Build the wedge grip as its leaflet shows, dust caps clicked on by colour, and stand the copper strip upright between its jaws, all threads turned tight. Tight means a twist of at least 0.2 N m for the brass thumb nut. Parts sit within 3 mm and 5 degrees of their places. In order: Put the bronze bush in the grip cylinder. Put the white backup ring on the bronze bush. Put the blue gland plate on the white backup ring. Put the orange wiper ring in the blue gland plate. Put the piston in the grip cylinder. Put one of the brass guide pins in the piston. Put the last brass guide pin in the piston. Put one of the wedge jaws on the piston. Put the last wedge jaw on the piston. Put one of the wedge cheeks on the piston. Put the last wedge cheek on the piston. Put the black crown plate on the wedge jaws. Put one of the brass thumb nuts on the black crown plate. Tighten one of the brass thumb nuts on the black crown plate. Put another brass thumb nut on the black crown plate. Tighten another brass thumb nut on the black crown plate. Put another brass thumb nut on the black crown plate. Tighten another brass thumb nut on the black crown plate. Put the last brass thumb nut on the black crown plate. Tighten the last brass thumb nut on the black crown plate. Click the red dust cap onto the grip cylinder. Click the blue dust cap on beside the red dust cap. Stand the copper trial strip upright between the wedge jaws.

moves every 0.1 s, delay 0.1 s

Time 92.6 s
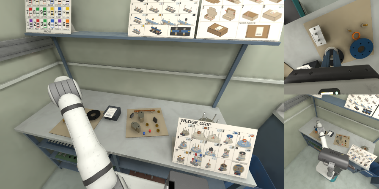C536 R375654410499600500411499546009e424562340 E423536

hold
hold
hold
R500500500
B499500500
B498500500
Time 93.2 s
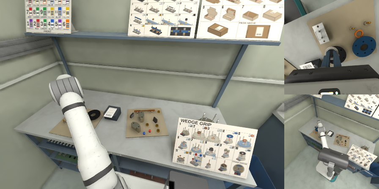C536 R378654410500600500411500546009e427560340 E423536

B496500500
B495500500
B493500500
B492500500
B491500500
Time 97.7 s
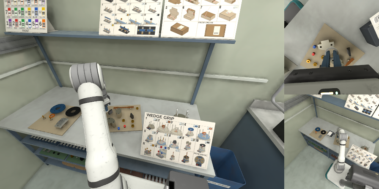C536 R431653411500600500432499573009e452544337 E423536

R568499502499513500500
R568499501499513500500
R568499502500512499500
R568499501500512499500
R568500501500513499500
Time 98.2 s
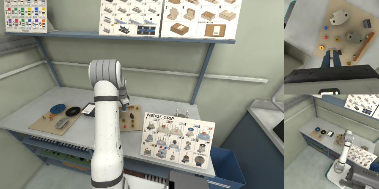C536 R470653412499600500452500588009e472541337 E423536

R568500502500513499500
R568500502500512499500
R568499501500512500500
R568499501500513500500
R568499502500513499500
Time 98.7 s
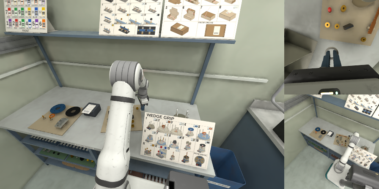C536 R503653413499600500471500596009e485542337 E423536

R568500502500512499500
R568500502500512499500
R568500501500513499500
R567499502500513499500
R567499502500512500500
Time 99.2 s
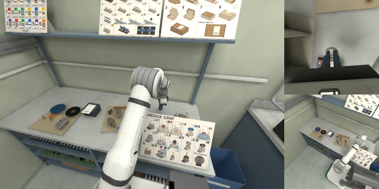C536 R538652414500600500494500600009e502549340 E423536

R568500502500512500500
R568501501500513499500
R563501501500513499500
R555503501500512499500
R540513501501508499500
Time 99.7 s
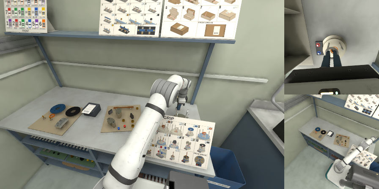C536 R575653414499600499519501598009e524567343 E423536

R524525501
R509533501
R502536501
R500537500
R499536499500500500500
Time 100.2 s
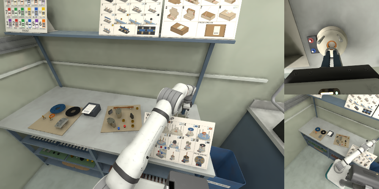C536 R582667415500600500522500598009e528576346 E423536

R499530500
R499523500
R500512500
hold
hold
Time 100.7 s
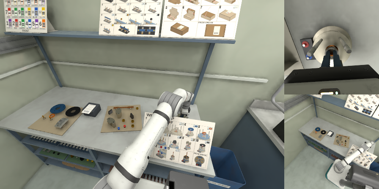C536 R582679415500600500522500598009e530582348 E423536

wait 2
R499504501
R498507501
R498507501
R499505500
R500505500
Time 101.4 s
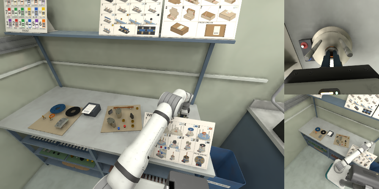C536 R581681415500600500522500598009e530583348 E423536

R500505500
R500503500
hold
hold
R500501500500500500495
hold
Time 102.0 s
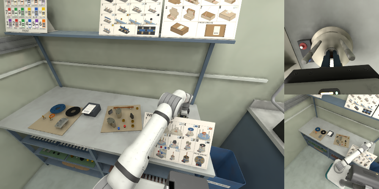C536 R581683415500600500522500598009e531584349 E423536

R500501500
hold
hold
hold
R500491500
R500480500
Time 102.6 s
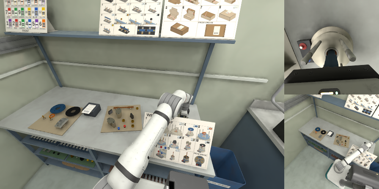C536 R581683415500600500522500598000e531585349 E423536

R500463500
R499449500
R498438500
R494437500
R477450499
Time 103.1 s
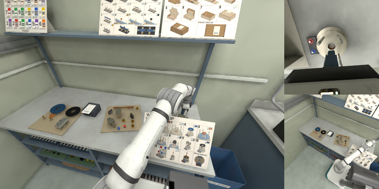C536 R581663415500600501522499598000e528574345 E423536

R461468499
R462483499
R474492499
R488498499
hold
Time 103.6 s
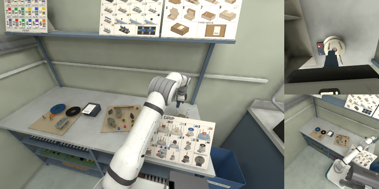C536 R567647414500600500522500598000e518559341 E423536

hold
hold
hold
B504500500
B511500500
